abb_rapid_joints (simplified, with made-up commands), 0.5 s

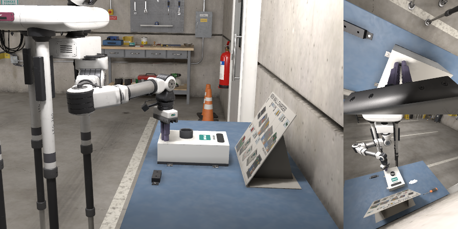R joints 75 88 -87 136 -89 93 12, 573 -38 101, 0 1 -100, -76 65 0, 7. Torso joints 650. Base. Camera 1006 -1517 584, -26 94 -24, 96 27 1
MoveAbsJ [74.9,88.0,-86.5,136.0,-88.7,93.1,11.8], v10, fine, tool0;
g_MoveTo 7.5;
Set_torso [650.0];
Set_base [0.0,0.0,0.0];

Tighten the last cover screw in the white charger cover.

MoveAbsJ [75.2,88.0,-87.3,136.3,-89.4,92.7,77.3], v10, fine, tool0;
g_MoveTo 0.0;
Set_torso [654.2];
